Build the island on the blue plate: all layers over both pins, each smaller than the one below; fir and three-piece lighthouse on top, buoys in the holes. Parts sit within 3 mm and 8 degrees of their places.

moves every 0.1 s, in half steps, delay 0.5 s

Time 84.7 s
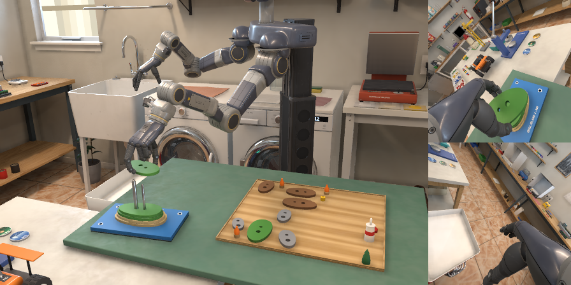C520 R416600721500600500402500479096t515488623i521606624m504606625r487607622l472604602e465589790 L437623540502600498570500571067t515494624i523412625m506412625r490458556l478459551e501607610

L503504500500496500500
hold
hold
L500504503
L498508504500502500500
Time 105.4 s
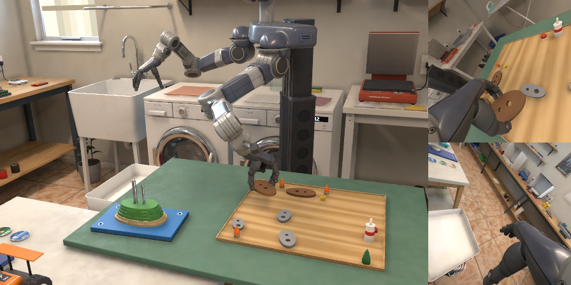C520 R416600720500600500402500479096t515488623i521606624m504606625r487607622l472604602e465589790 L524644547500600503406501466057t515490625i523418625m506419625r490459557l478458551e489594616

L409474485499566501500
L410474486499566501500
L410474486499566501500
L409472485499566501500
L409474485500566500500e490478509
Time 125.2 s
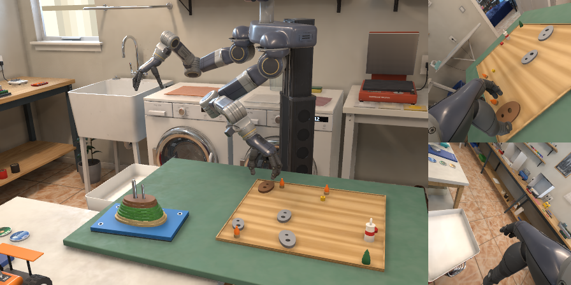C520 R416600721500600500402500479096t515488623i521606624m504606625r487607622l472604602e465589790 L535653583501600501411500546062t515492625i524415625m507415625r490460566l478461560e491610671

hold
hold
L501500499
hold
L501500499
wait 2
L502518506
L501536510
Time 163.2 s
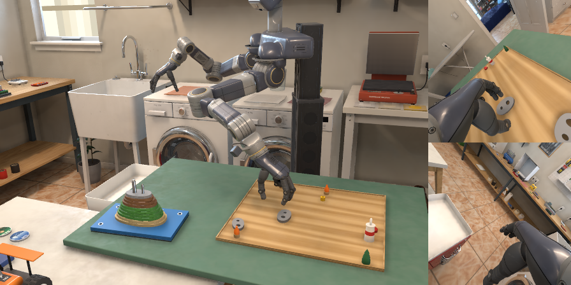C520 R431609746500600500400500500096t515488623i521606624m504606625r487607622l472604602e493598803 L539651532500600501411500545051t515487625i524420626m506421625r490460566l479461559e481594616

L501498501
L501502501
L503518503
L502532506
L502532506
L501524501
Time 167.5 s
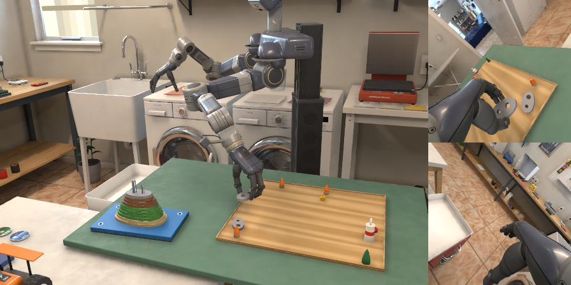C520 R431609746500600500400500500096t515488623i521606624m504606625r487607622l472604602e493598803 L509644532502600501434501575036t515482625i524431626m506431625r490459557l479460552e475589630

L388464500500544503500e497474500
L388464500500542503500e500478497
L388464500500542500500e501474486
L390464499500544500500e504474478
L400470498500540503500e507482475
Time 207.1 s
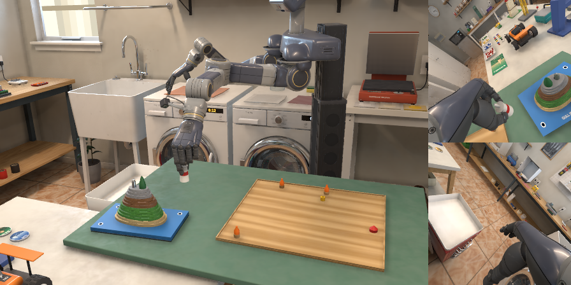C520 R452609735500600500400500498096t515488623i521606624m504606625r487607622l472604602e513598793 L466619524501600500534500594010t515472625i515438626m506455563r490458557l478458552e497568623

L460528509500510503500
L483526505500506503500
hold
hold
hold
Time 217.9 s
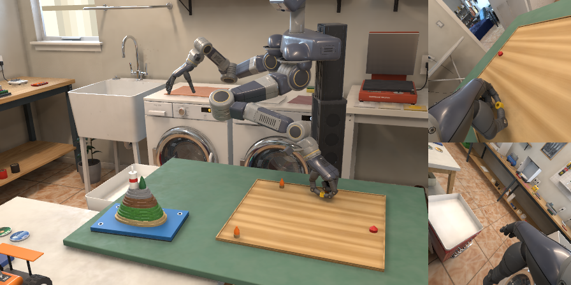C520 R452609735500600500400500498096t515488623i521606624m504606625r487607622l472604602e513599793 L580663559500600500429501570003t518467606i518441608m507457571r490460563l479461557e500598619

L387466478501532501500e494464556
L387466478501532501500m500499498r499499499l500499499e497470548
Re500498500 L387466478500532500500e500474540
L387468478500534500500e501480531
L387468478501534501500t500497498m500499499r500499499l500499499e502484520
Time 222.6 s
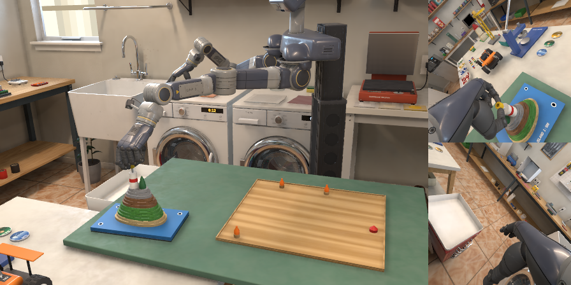C520 R452609735500600500400500498096t515488623i521606624m504606625r487607622l472604602e513598793 L431623531501600500562500579004t517468607i519442608m507455564r490458557l478458552e502573608

L504516502
L505512503
hold
L503500503
hold
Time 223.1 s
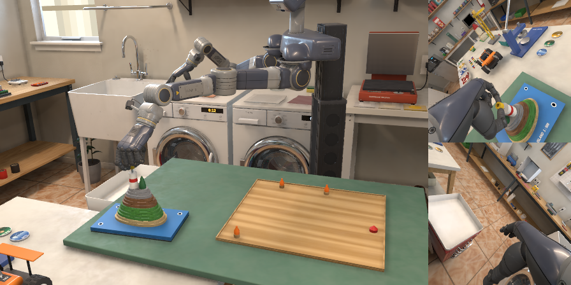C520 R452609735500600500400500498096t515488623i521606624m504606625r487607622l472604602e513598793 L430625531501600500562500579004t517468607i520442608m507455564r490457557l478458552e502574608

hold
hold
Lt500498499i500505497
Lt500499499i500502499
Lt500501500i500499500
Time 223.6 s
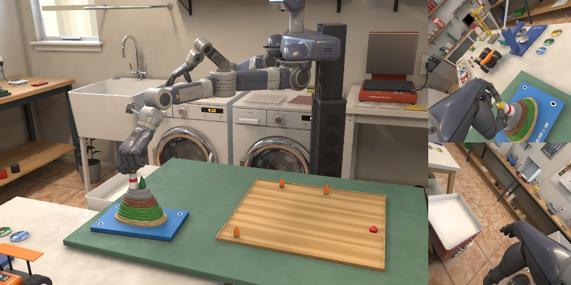C520 R452609735500600500400500498096t515488623i521606624m504606625r487607622l472604602e513598793 L431627531501600500562500579004t517468607i520442608m507455564r490457557l478458552e501576608

Lt500503500i500498500
Lt500504500i500497500
Lt500505501i500496499
Lt499510501i499488500m500501505r500500503l500502503
L503494503t499507500i498490499m500502507r500500504l500501503
L504480502t500504499m500502508r500501503l501502505
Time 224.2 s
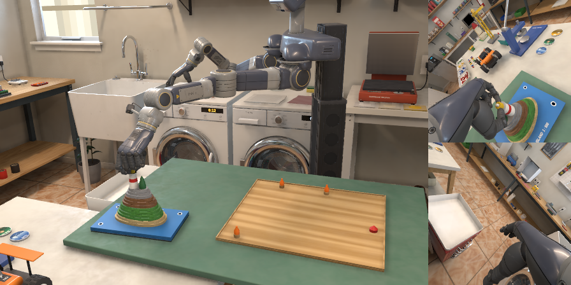C520 R452609735500600500400500498096t515488623i521606624m504606625r487607622l472604602e513598793 L431627531501600500562500579005t517468607i519441609m507455564r490457557l478458552e501575608

L507466502t500500499m500500506r500503504l500500503
L518458503t500499499r500503504l500500503
L533460501500496500500r500501505l500500502e490472528
L560478495499492501500r500500502e482472546
L586498491500492500500r500499502
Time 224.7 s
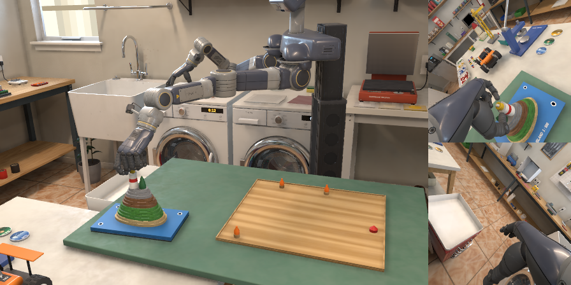C520 R452609735500600500400500498096t515488623i521606624m504606625r487607622l472604602e513598793 L430626531501600500562500579021t517479608i518429608m507457569r490458560l478459554e502575608

L605514489500490500500l500501501
L617522487500486500500e491484538
L624526486501486499500e497482527
L624526486501486499500e499486511
L623526485499486499500e501490501
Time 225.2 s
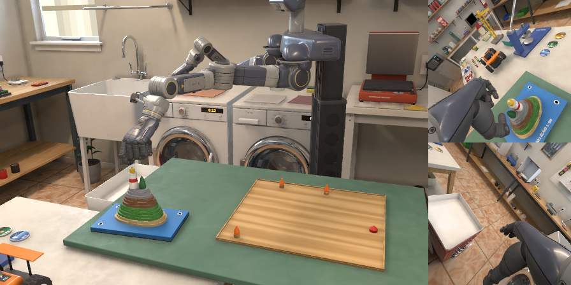C520 R452609735500600500400500498096t515488623i521606624m504606625r487607622l472604602e513598793 L437618530500600500560500580021t517478606i517428607m507456574r490460565l478460558e499569615

L623526485499486499500e503492492
L623526485500486500500e505496482
L621526486501486499500e509494474
L623526485501486499500e510496469
L621526486500488500500e512500462
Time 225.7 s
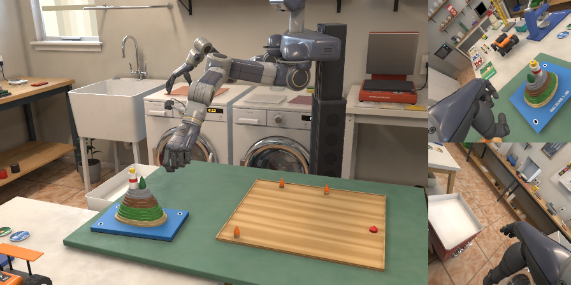C520 R452609735500600500400500498096t515488623i521606624m504606625r487607622l472604602e513598793 L469624527499600500550500587020t517478606i517428607m507456574r490460566l478461559e497564624

L621526486500488500500e515506454
L623526485500486500500e520510447
L621526486500486500500e525512443
L623526487499486499500e527514444
L623526487500486500500e535520437
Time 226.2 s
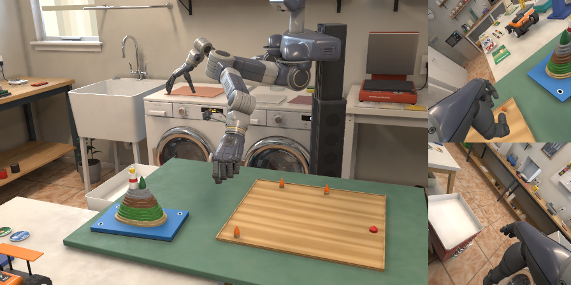C520 R452609735500600500400500498096t515488623i521606624m504606625r487607622l472604602e513598793 L502632522500600500538500593020t517478606i517428607m507456574r490460566l478461559e499561618

L621526486500486500500e542524433
L621526486500486500500e548524433
L621526486500486500500e556522434
L621526486500488500500e563522436
L621526486500488500500e567526440
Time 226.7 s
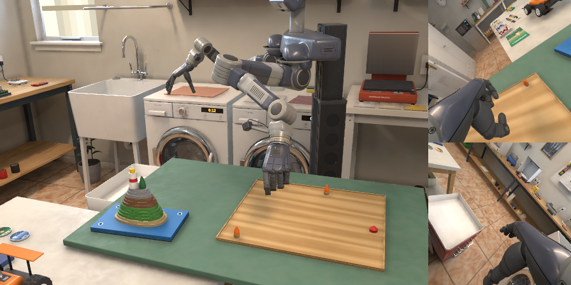C520 R452609735500600500400500498096t515488623i521606624m504606625r487607622l472604602e513598793 L535639518500600500526500597020t517478606i517428607m507456574r490460566l478461559e505564603

L621524486499486499500e571528445
L620524487499486499500e572528452
L613528488500486500500e576532456
L604532491500488500500e576532465
L574536493499492499500e559528477
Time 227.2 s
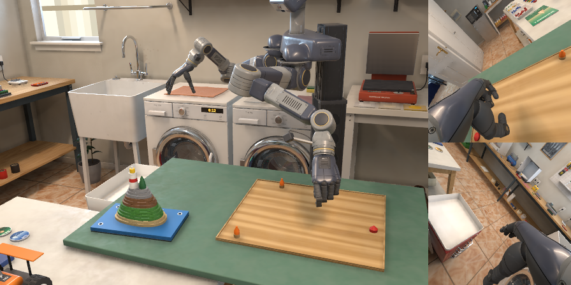C520 R452609735500600500400500498096t515488623i521606624m504606625r487607622l472604602e513599793 L568647514500600500513500599020t517478606i517428607m507456574r490460566l478461559e520570584

L538540498
L513526499497498500500
L503510503
hold
L501498501
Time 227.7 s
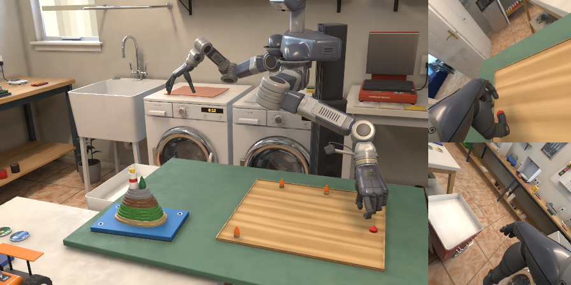C520 R452609735500600500400500498096t515488623i521606624m504606625r487607622l472604602e513599793 L600655510500600501501499600020t517478606i517428607m507456574r490460566l478461559e542578571

L503500500
L507512499
L511528498
L509534498
L503528500
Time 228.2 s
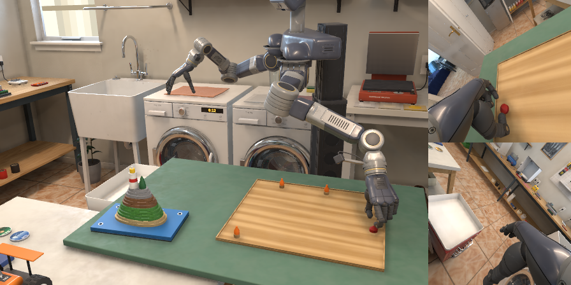C520 R452609735500600500400500498096t515488623i521606624m504606625r487607622l472604602e513598793 L605661510500600500499500600020t517478606i517428607m507456574r490460566l478461559e546582570

L501514501500500500500
L503504503
Li499500500
hold
hold
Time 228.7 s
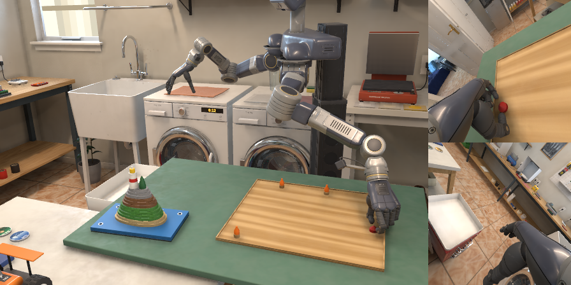C520 R452609735500600500400500498096t515488623i521606624m504606625r487607622l472604602e513598793 L606667509500600500499500600020t517478606i517428607m507456574r490460566l478461559e548586569

hold
Li500500501
L499498501
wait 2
L501500501t500498500i500503500
Lt501495500i501505500
Li501505500
Li501505500
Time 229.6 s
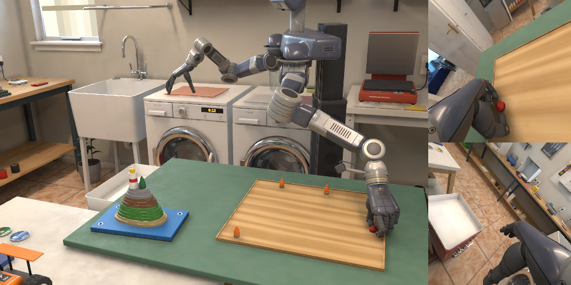C520 R452609735500600500400500498096t515488623i521606624m504606625r487607622l472604602e513598793 L606668509500600500499500600020t517478606i517428608m507456574r490460566l478461559e548587569

Lt500498500i500505500
Li500505500
Lt500498500i500505500
Lt500501500i500501500
Lt500499499i500502499r500500499
Lt500497498i501503498m500500497r500500497l501500497
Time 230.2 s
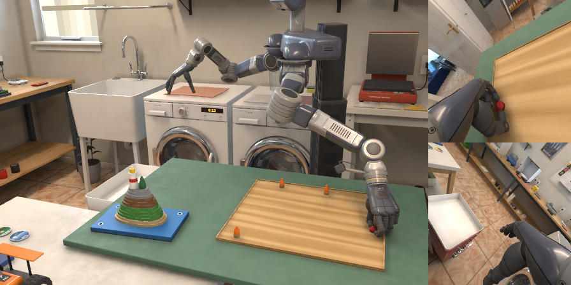C520 R452609735500600500400500498096t515488623i521606624m504606625r487607622l472604602e513598793 L606669509500600500499500600013t518473606i518434608m507456574r490460566l478461559e548587569

L501498501
L500480500t500496499i501505499m500500497r500500497e496482498
L496456501m500500497r500500497l501499498e490470498
L473442505500504500500m500500497l501499498e470462505
L444442509500508500500i500505498m500500497r500500497l500499498e444460518
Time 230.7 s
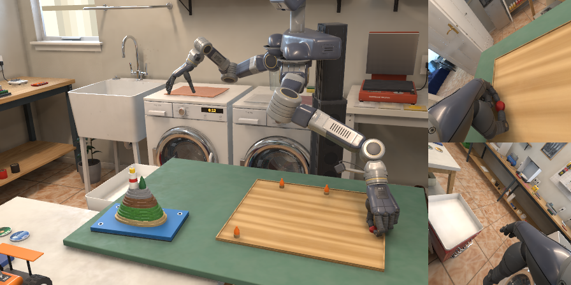C520 R452609735500600500400500498096t515488623i521606624m504606625r487607622l472604602e513598793 L606669509500600500499500600011t517473606i518437608m507456574r490460566l478461559e548587569

L416452513500510500500m500500497r500500497l500500498e428464527
L396464515501512501500e421472538
L387470515501512501500i501505497m500500497r500499498l500499498e416472547
L387470515500512500500e425468551
L387470517500514500500e427472557
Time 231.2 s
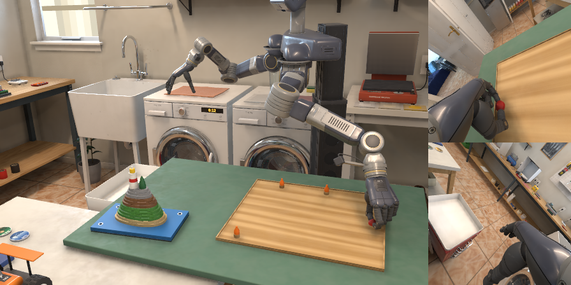C520 R452608735500600500400500498096t515488623i521606624m504606625r487607622l472604602e513598793 L601659509500600500501500600008t518470606i518437608m507456568r490460561l479460555e542579571

L387470517501514501500m500499499r499499499e433476560
L387468515501512501500e439470564
L387472515500512500500e448476562
L386470516500514500500e451476568
L386468516500514500500e458476567
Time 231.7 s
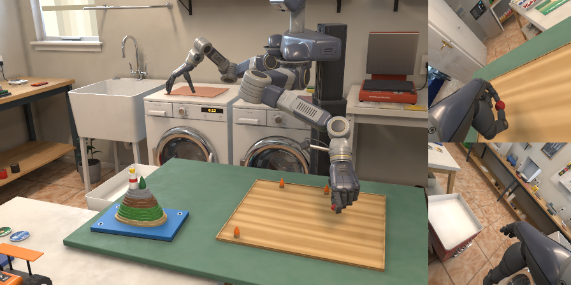C520 R452609735500600500400500498096t515488623i521606624m504606625r487607622l472604602e513598793 L572650513500600500512500599008t518470606i518437608m507456564r491459558l479459552e520571584

L389470516501512501500e464482564
L387468515501512501500e470486559
L387470515500514500500e474488558
L386470516500514500500e478490554
L387470517500514500500e483494547
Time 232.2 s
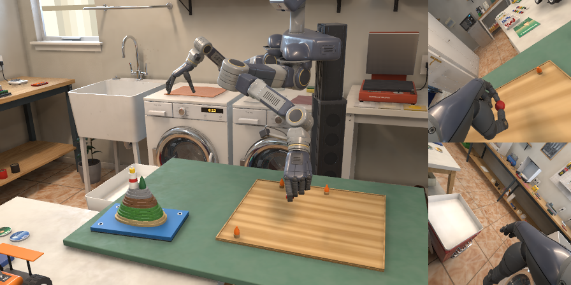C520 R452609735500600500400500498096t515488623i521606624m504606625r487607622l472604602e513599793 L540642517500600500524500597009t518470606i518437608m507455564r490458557l479459552e506565602

L389470516500512500500e486498539
L387470515501512501500e488506535
L386470516500514503500e490510528
L387472517499514501500e492512521
L386470516500512500500e495510510
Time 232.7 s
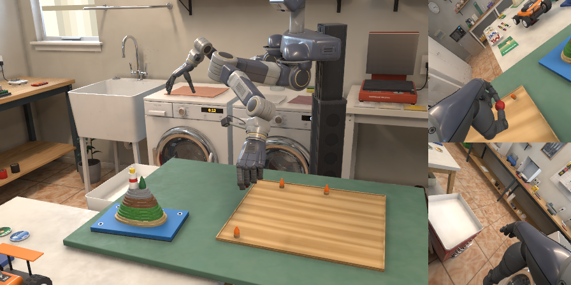C520 R452609735500600500400500498096t515488623i521606624m504606625r487607622l472604602e513598793 L508634521500600500536500593009t518470606i518437608m507455564r490458557l479459552e500561617

L387470515500512500500e499510501
L389468516499514501500
L389470516501514501500
L390470515501512501500
L399474512499512501500
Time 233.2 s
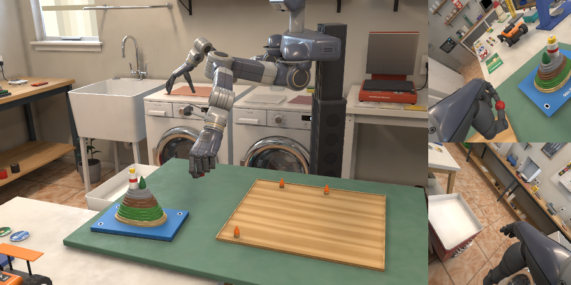C520 R452609735500600500400500498096t515488623i521606624m504606625r487607622l472604602e513598793 L479627525500600500546500589009t518470606i518437608m507455564r490458557l479459552e497563623

L410480513499510501500
L434496510500508503500
L461516508
L481520506500502503500
L494508502
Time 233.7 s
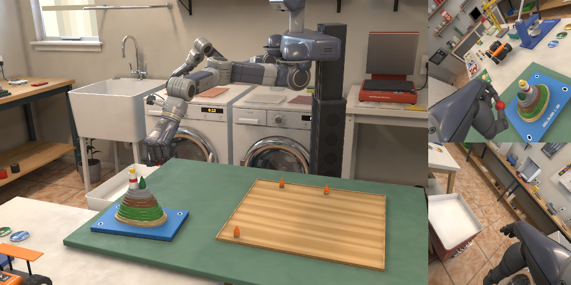C520 R452609735500600500400500498096t515488623i521606624m504606625r487607622l472604602e513598793 L447619529501600500557499582009t518470606i518437608m507455564r490458557l479459552e498567618

hold
hold
hold
hold
hold
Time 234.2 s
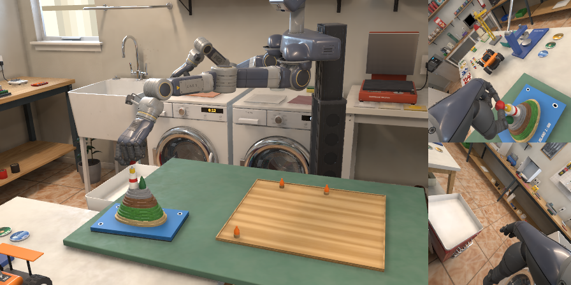C520 R452609735500600500400500498096t515488623i521606624m504606625r487607622l472604602e513598793 L431620531500600500562500579009t518470606i518437608m507455564r490458557l479459552e502572607

L505498503
hold
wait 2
L502500506
L501504510
L502508509
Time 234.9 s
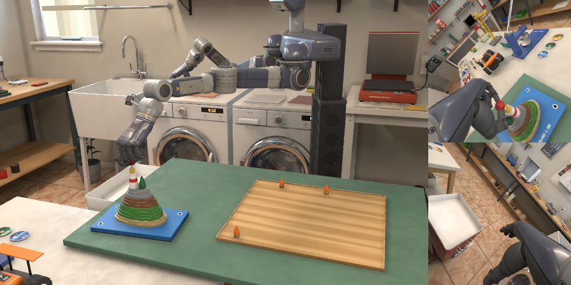C520 R452609735500600500400500498096t515488623i521606624m504606625r487607622l472604602e513598793 L431620531500600500562500579009t518470606i518437608m507455564r490458557l479459552e502572607

L504508504
L504510502
L504510502
L504506502
hold
hold
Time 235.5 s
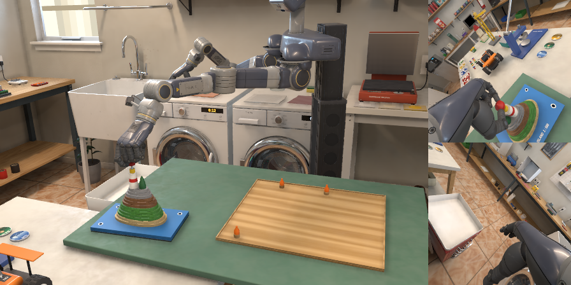C520 R452609735500600500400500498096t515488623i521606624m504606625r487607622l472604602e513598793 L430621532500600500562500579009t518470606i518437608m507455564r490458557l479459552e501573609

hold
L504498502501500499500t500499500i501503499
Lt499500500i500501500
Lt500502500i500499500
L503496503t500503500i500497500
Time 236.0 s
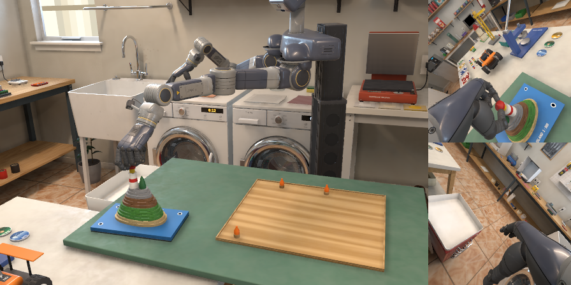C520 R452609735500600500400500498096t515488623i521606624m504606625r487607622l472604602e513598793 L430623532500600500562500579009t518470606i518437608m507455564r490458557l479459552e501574609

Lt500504501i500496499
Lt499507500i499491499m500501503r500500502l500501502
Li499493499m500501506
L503496503i499496500m500501507r500501506l500502505
L503482503m500500506
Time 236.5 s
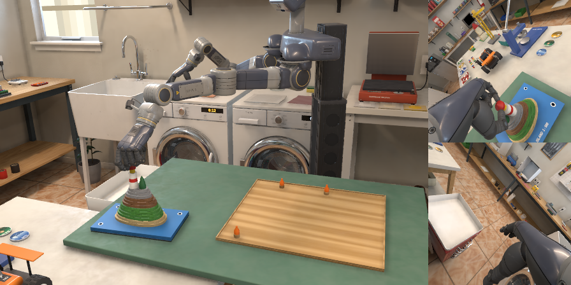C520 R452609735500600500400500498096t515488623i521606624m504606625r487607622l472604602e513598793 L430623532501600501562499579012t518472607i518436608m507455564r490458557l479459552e502574608

L505464503m500500505r500500504l500500503e504478502
L509452510499504501500r500500502l501500502
L516450524500506500500r500500502l501500502
L526458541500510500500
L535470555500516500500l500500501
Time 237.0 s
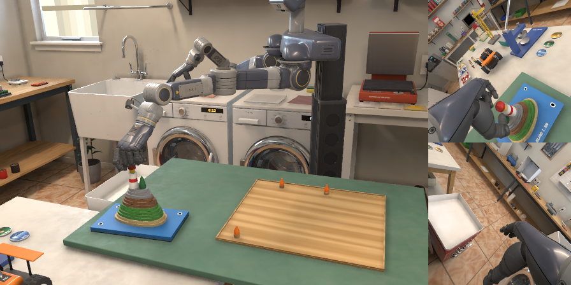C520 R452609735500600500400500498096t515488623i521606624m504606625r487607622l472604602e513598793 L430623532501600501562499579022t517479607i517428607m507456570r490459561l478461556e502574608

L539478562500518500500r500501501e487458581
L549476577499522499500e496446589
L562472594499528499500e505438599
L570470606501532499500e512448601
L571472608501532499500e511480597
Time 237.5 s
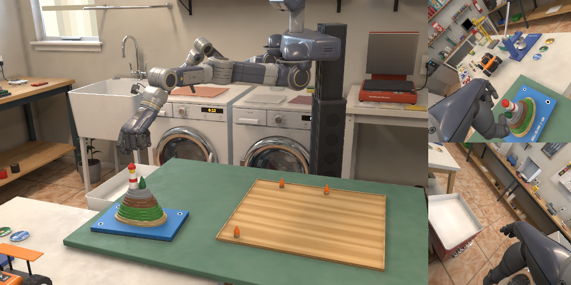C520 R452609735500600500400500498096t515488623i521606624m504606625r487607622l472604602e513598793 L434612538500600500567500575022t517479607i517428608m507456574r490459565l479461559e499566617

L569472605500532497500e509508591
L566470605500532497500e510520587
L566470605501532499500e514522579
L567470606501532499500e521514575
L569468605501532499500e526510571
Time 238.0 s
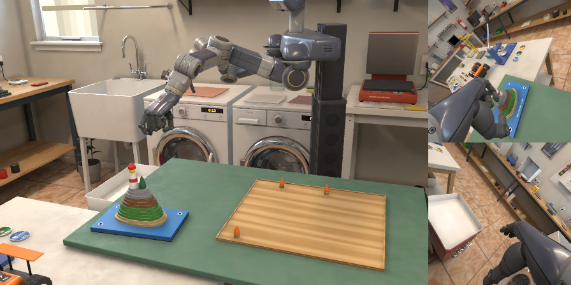C520 R452609735500600500400500498096t515488623i521606624m504606625r487607622l472604602e513598793 L449605562499600500583500556022t517479607i517428608m507456574r490460566l478461559e499551644

L568468603501532499500e527512564
L565472600503532497500e523526559
L561476596503530497500e522532552
L548490572501524499500e520524541
L531506544501514499500
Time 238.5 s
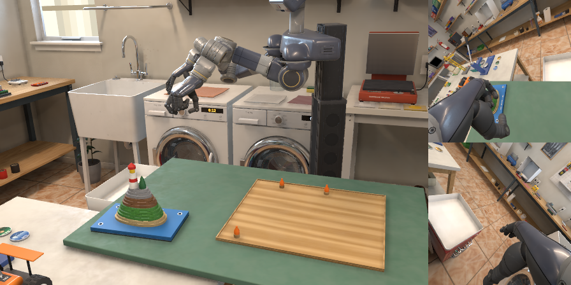C520 R452609735500600500400500498096t515488623i521606624m504606625r487607622l472604602e513598793 L468597591500600499596501529022t517479607i517428608m507456574r490460566l478461559e503554669

L514508519503506497500
L504504504
hold
L503500497
hold
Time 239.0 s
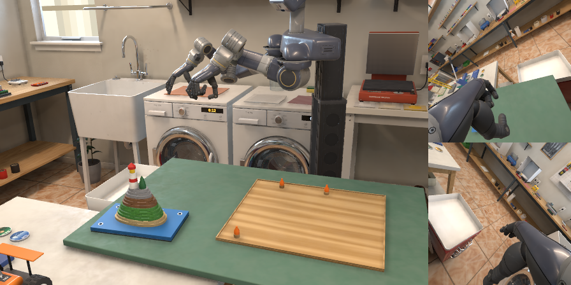C520 R452609735500600500400500498096t515488623i521606624m504606625r487607622l472604602e513598793 L483593616499600499600501503022t517479607i517428608m507456574r490460566l478461559e512560686

Ri499500500m500496500
Ri497500500m500476497r500484501l500495502
Ri496500500m501449480r500456492l502471507
Ri495500500m502445456r502438465l506442491
Rm502465456r503452448l507441463
Rm501488473r502478457l505467455
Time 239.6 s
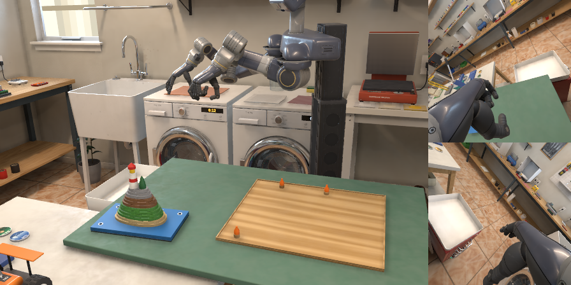C520 R452609735500600500400500498096t515488623i521606624m504606625r487607622l472604602e513598793 L484594617500600501600500502022t517479607i517428608m507456574r490460566l478461559e512560687

Rm501497492l501493467
Rm500499495r500500495l500500489
Rr500500498l501500498
Rr500500498l500500498
Rl500501497
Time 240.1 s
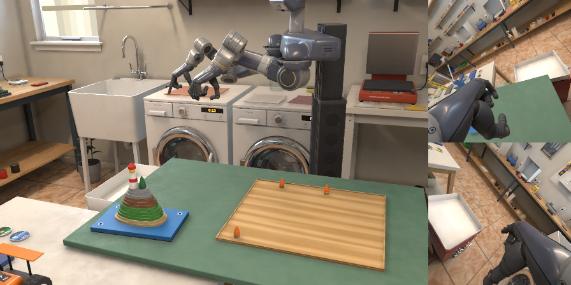C520 R452609735500600500400500498072t515488623i515605624m506545581r490540580l479539583e513598793 L484594617500600501600500502022t517479607i517428608m507456574r490460566l478461559e512560687

Rr500500498l500500498
Le488526492
Rr500501499 Le478548487
L501500499500502500500e481542488
Le491518492
hold
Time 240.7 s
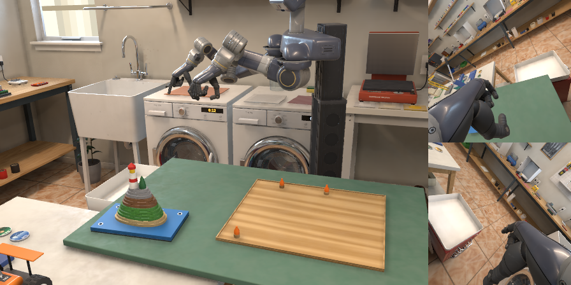C520 R452609735500600500400500498072t515488623i515605624m506544574r490539568l478539561e513598793 L484594617500600501600500502022t517479607i517428608m507456574r490460566l478461559e512560687

hold
hold
hold
hold
B500500503
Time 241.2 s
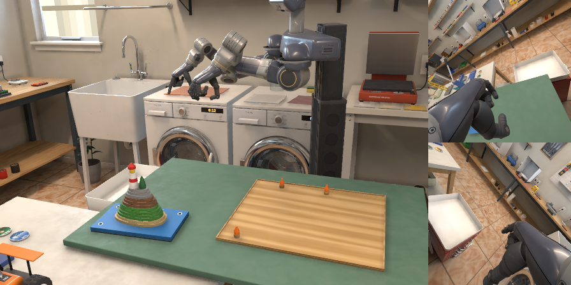C520 R452609735500600500400500498072t515488623i515605624m506544574r490540566l479539560e513598793 L483594617500600500600500501022t517479607i517428608m507456574r490460566l478461559e508567684

B500499508
B501497514
B501495520
B502495525
B502494531
B502493537
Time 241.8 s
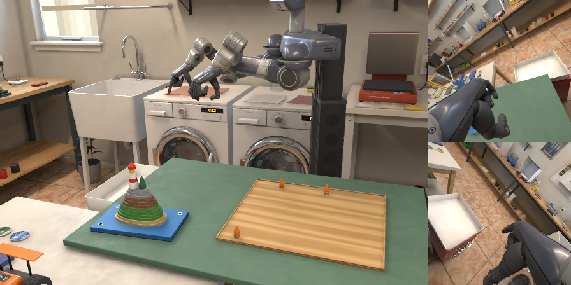C520 R452609734500600500400500497072t515488623i515605624m506544574r490540566l479539560e512598793 L484594616500600500600500502022t517479607i517428608m507456574r490460566l478461559e508567683

B503491543
B504490547
B504490552
B503489557
B504488561
